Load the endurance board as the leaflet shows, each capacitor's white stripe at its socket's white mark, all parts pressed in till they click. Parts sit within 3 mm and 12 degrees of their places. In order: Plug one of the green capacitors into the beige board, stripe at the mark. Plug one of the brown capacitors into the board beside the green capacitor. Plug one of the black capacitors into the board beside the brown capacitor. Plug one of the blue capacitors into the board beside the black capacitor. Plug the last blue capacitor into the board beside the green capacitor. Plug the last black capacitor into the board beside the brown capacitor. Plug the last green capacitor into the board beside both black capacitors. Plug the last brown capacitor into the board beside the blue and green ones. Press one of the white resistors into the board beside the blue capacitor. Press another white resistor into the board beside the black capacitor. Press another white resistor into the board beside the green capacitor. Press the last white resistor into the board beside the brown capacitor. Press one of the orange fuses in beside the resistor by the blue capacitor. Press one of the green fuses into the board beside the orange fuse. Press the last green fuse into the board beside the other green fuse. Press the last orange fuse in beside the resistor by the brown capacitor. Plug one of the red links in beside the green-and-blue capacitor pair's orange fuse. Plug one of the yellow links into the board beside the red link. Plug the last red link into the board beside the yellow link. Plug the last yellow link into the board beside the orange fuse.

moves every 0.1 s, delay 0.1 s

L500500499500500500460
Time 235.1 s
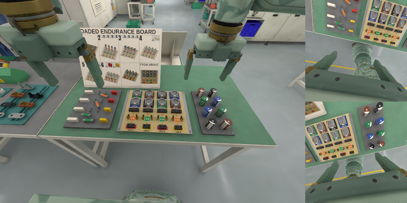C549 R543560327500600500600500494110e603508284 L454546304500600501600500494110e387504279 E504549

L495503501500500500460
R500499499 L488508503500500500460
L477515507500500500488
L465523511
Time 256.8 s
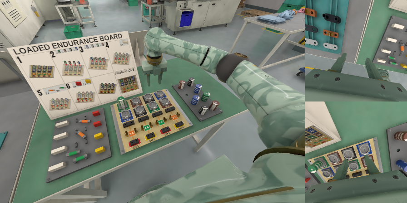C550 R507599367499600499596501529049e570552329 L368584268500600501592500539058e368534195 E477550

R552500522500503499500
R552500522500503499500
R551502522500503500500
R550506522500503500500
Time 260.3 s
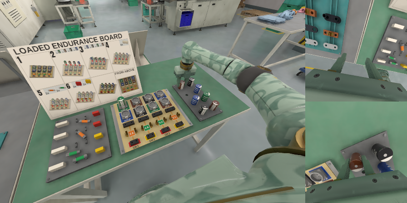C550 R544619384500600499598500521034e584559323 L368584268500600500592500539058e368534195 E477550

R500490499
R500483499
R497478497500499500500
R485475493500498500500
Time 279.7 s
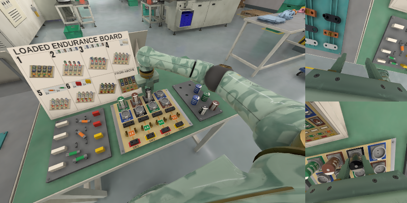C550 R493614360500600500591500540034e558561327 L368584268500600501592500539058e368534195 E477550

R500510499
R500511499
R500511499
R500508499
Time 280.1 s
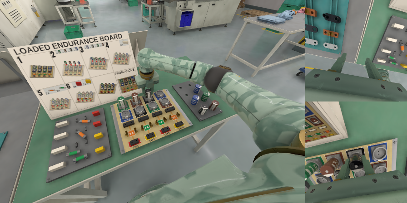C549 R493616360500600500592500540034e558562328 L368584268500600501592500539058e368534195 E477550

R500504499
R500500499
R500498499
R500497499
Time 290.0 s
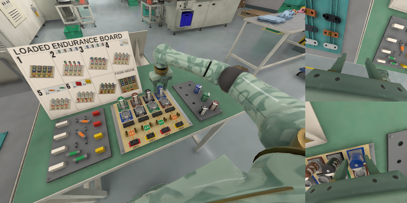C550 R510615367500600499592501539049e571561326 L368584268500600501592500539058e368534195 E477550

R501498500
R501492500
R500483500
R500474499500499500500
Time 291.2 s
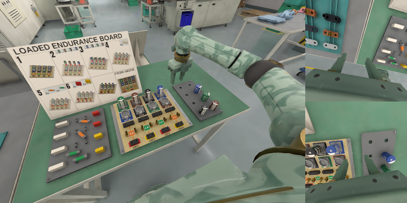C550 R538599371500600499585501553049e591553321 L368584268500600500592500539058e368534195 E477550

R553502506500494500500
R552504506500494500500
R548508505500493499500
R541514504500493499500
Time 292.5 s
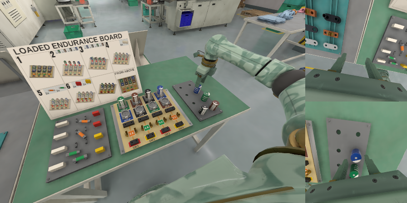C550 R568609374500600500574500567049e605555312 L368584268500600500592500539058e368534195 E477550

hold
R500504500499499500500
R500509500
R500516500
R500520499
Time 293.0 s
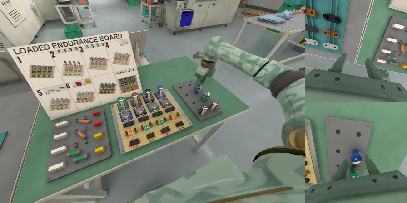C550 R568612374500600499573501568049e605556312 L368584268500600500592500539058e368534195 E477550

R500519499
R500513500
R500507500
R500503500
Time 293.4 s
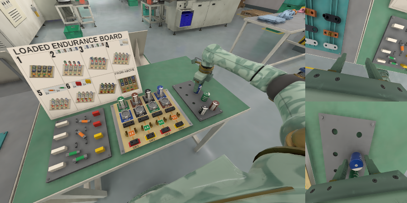C550 R567619374500600499573501568049e604559312 L368584268500600500592500539058e368534195 E477550

hold
hold
R501499499500500500460
R501499499500500500460
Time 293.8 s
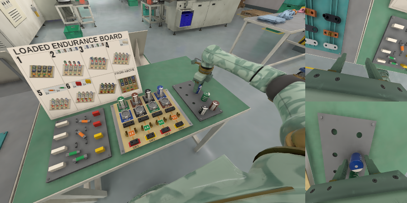C550 R567619374500600499573501568035e604559312 L368584268500600500592500539058e368534195 E477550

R500499499500500500465
hold
R500499500
R500496500
R500490500
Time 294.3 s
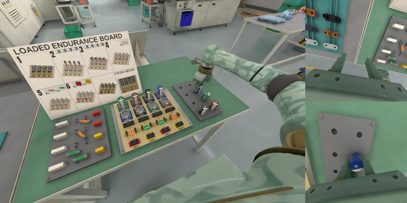C550 R567619374500600499573501568034e604559312 L368584268500600500592500539058e368534195 E477550

R499482499500501500500
R496476497500502500500
R484475492500503500500
R471477487500504500500
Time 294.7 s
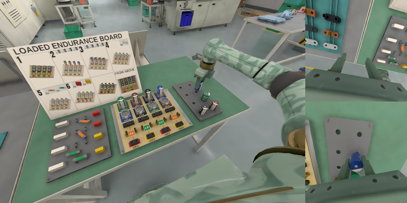C550 R565610373500600499575501566034e605555312 L368584268500600500592500539058e368534195 E477550

R460483483500504500500
R454489480500504501500
R451494478499504501500
R450497478499504501500
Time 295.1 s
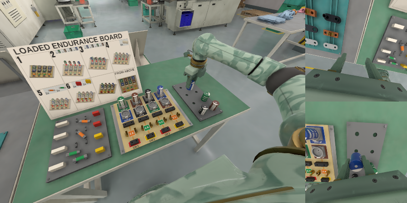C550 R546604365500600499579501561034e600555316 L368584268500600500592500539058e368534195 E477550

R451499479500504500500
R451500479500504500500
R451500478500504501500
R451500478500504501500
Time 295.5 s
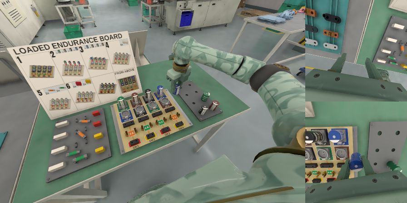C550 R525604355500600499583501556034e590556321 L368584268500600500592500539058e368534195 E477550

R451499478500504500500
R451499479500503500500e464504511
R451499479500503501500
R451500478500504501500
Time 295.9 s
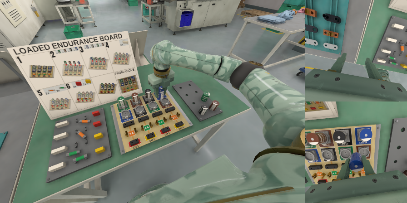C550 R504604346500600499585500552034e574557326 L368584268500600500592500539058e368534195 E477550

R451499478500504501500
R451499479500504501500
R451501479500504501500
R452502479500504500500e455503498
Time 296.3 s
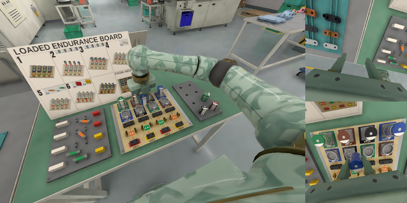C550 R483605337500600499589501546034e556556329 L368584268500600500592500539058e368534195 E477550

R454505479500504501500
R458508481501504501500
R473510488501504501500
R487510494500503501500
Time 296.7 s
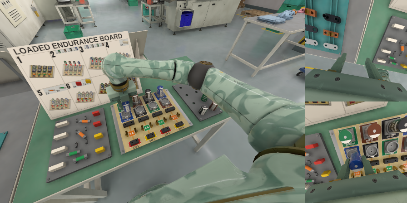C550 R466608329500600500591500541034e540558326 L368584268500600500592500539058e368534195 E477550

R496508498500502501500
R500504500
R501501500500500500500
hold
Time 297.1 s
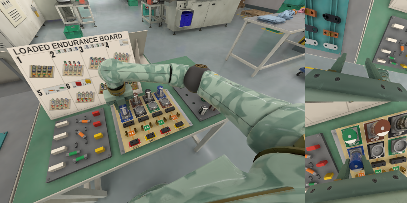C550 R465610329499600500592501539034e539559326 L368584268500600500592500539058e368534195 E477550

R500500500
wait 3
R501503500
R501506500
R501506500
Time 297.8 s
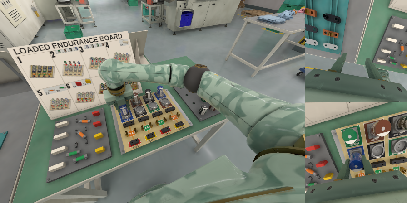C550 R465611329499600499592501539034e539560325 L368584268500600500592500539058e368534195 E477550

R501506500
R500506499
R500506499
R500507500
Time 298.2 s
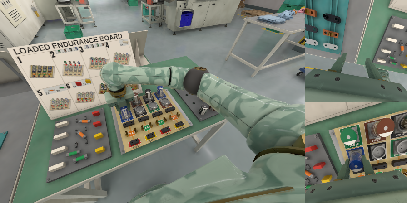C550 R465614329499600500592501539034e539562325 L368584268500600500592500539058e368534195 E477550

R500509500
R501510500499499499500
R501512500
hold
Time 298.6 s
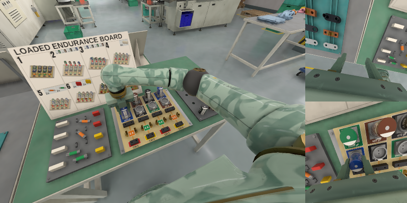C549 R465615330500600499592501540034e538562325 L368584268500600501592500539058e368534195 E477550

R501509499
R501505499
R501501499
R501499499
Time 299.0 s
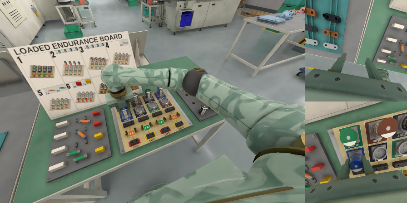C550 R465615329500600499592501540034e538562325 L368584268500600500592500539058e368534195 E477550

R500498499
hold
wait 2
R501498499500500500515
hold
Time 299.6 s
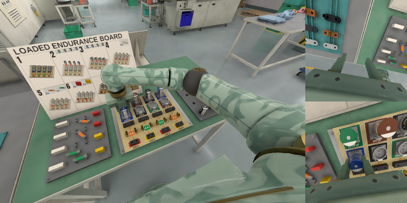C550 R465615329500600499592500540034e538562324 L368584268500600500592500539058e368534195 E477550

hold
hold
R500497500
R500491500
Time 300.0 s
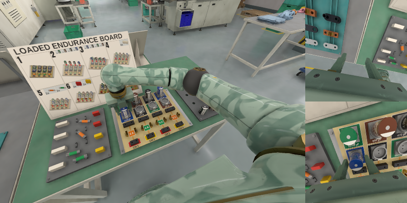C550 R465615329500600499592500540049e538561325 L368584268500600500592500539058e368534195 E477550

R501483500500501500500
R503475500500503500500
R512472500500505500500e511484507
R526476501500506500500
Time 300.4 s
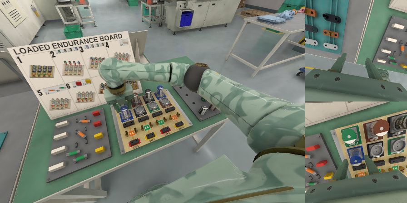C550 R466606329500600499593500537049e541555327 L368584268500600500592500539058e368534195 E477550

R540483502500507500500
R550489502500508500500
R554495501499508500500
R555497502499508499500e553498498
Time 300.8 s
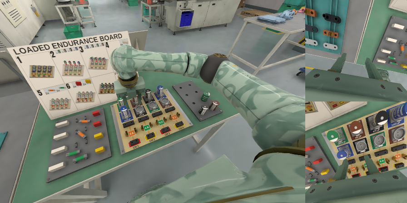C550 R484600330499600500596501527049e560551330 L368584268500600501592500539058e368534195 E477550

R555499502499508499500
R555500502499508499500
R555500502500509499500
R555500502500509499500
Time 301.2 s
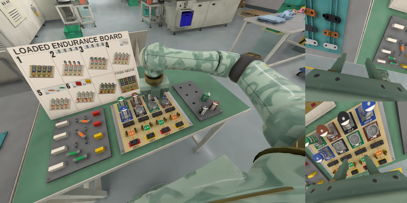C550 R507599332499600499599501516049e583550325 L368584268500600501592500539058e368534195 E477550

R555500502499508499500
R555500503499508499500
R555501503499508500500
R555501502500508500500
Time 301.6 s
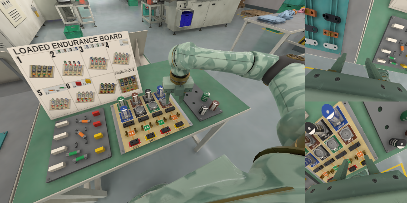C550 R530599333499600499600501503049e604547315 L368584268500600501592500539058e368534195 E477550

R555501502500508499500
R555503502500508499500
R551508502500508499500
R546513502500508499500
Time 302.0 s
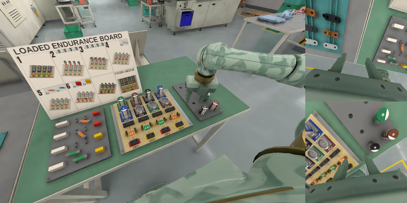C550 R553601334499600499600501491049e620543299 L368584268500600501592500539058e368534195 E477550

R534516502499508499500
R519515501500507500500
R507512500500506500500
R502507499
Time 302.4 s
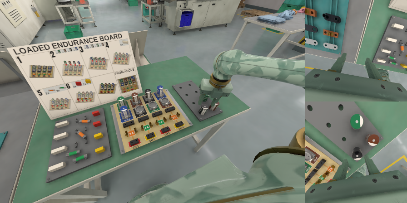C550 R565607335500600499598500480049e624541293 L368584268500600500592500539058e368534195 E477550

R500503500
R500501500
hold
R500500499
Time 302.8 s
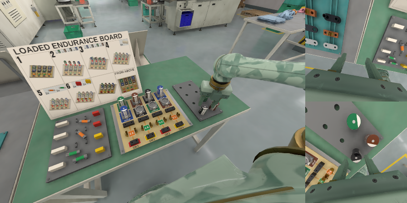C550 R565609335500600499598500479049e624541293 L368584268500600500592500539058e368534195 E477550

hold
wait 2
R500504500501500500500
R501509500502500499500
R501515500
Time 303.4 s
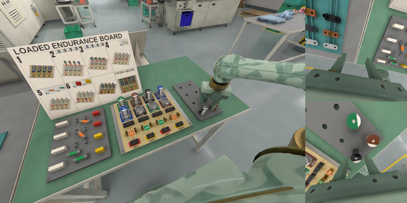C550 R565611335500600500598500479049e624542293 L368584268500600500592500539058e368534195 E477550

R500517501
R500516500
R500512500
R500507500
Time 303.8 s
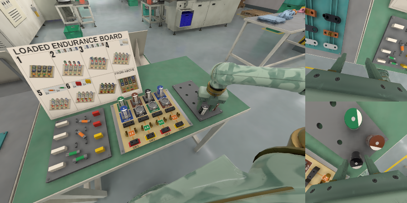C550 R565617335501600500598499479049e623543294 L368584268500600500592500539058e368534195 E477550

hold
hold
R500500499500500500460
R501500499500500500460
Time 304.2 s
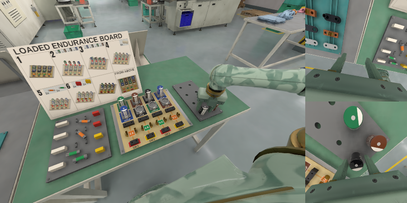C550 R565618335501600500598499479038e623544295 L368584268500600500592500539058e368534195 E477550

R501500500500500500462
R500499500
hold
R500495500
R500490500
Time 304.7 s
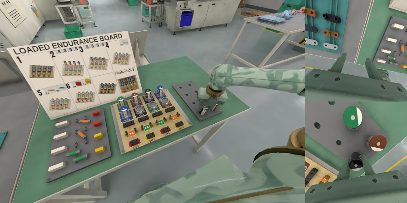C550 R565618335501600500598499479034e623543294 L368584268500600500592500539058e368534195 E477550

R498482499500498500500
R494476499500495500500
R480475500500493500500
R465478501500492500500
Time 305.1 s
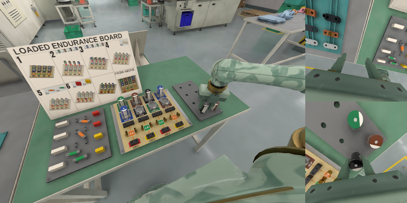C550 R563610335500600501599500483034e622543296 L368584268500600500592500539058e368534195 E477550

R453485501500491500500
R447491501499490500500
R445496501500490501500
R445498501500490501500
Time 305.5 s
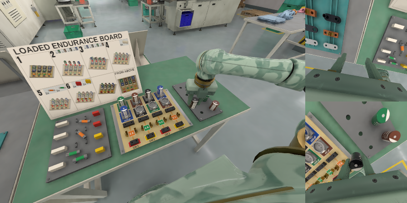C550 R543604336501600500600499497034e609548310 L368584268500600500592500539058e368534195 E477550

R444499500500490501500
R444499501500491500500
R444500501500491500500
R445500501500490501500
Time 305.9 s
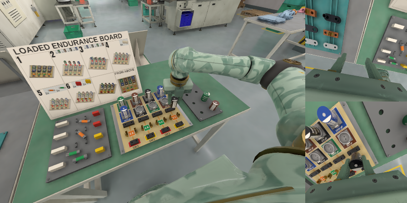C550 R519604336501600499599499511034e588552323 L368584268500600500592500539058e368534195 E477550

R445500501501490501500
R445502501501490501500
R446504501500491501500
R451507501500491501500
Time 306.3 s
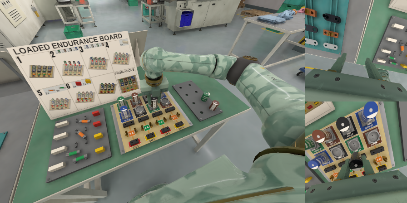C550 R495605336500600499597500526034e565554329 L368584268500600500592500539058e368534195 E477550

R466510500501490501500
R482512500501491501500
R494509501500495501500
R499505500500498501500
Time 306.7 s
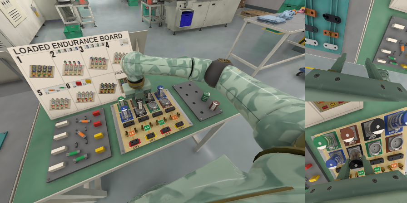C550 R483609336500600500592500538034e556557328 L368584268500600500592500539058e368534195 E477550

R500503500
hold
R501500500
hold
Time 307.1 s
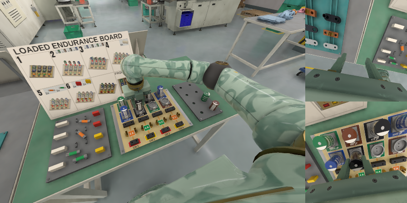C550 R482610336499600500592501539034e556558328 L368584268500600500592500539058e368534195 E477550

hold
hold
R500502500e499505498
R501505501
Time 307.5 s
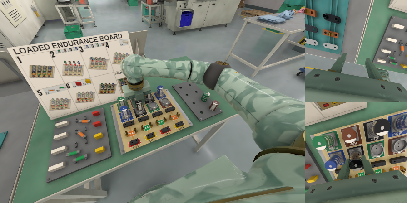C550 R483611336499600500592501539034e556559328 L368584268500600500592500539058e368534195 E477550

R501506500
R501506500
R500506500
R500506500
